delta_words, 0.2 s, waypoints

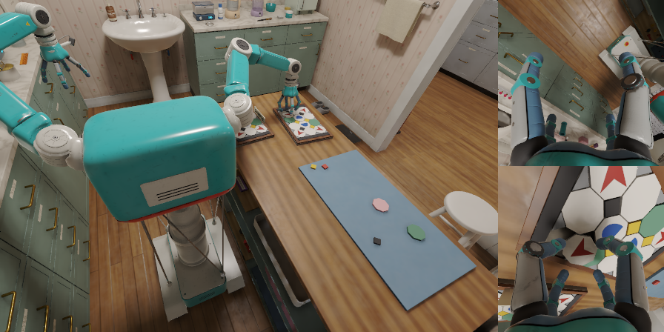R 255 709 1075, 8 97 -22, 14 -23 -96, 62, tips 0 -38 123, 37 0 123, 0 38 123, -37 0 123. L -694 494 892, 0 100 0, 91 0 41, 126, tips 0 73 123, 73 0 123, 0 -73 123, -73 0 123. Base. Camera 768, 4 74 68, 100 -6 0

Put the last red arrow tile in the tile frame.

R left 1 down 1 away 1 tipnear 1 cw 8 tipright 1 open 1t500500500i501500499m500500499r499500500 L right 0 B500500500
